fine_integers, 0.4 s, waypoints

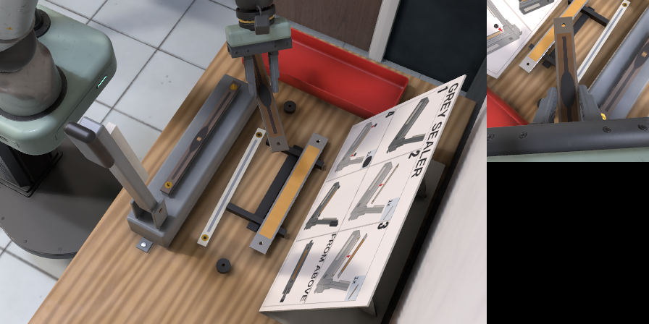R 539 135 107, 35 -42 -84, -76 -66 1, 31. Camera 838 -514 1097, -23 43 -87, 88 47 0
53854,13512,10715,25477,-11592,7497,3097

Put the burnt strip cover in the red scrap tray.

57912,22594,8659,28686,-5235,8514,2098
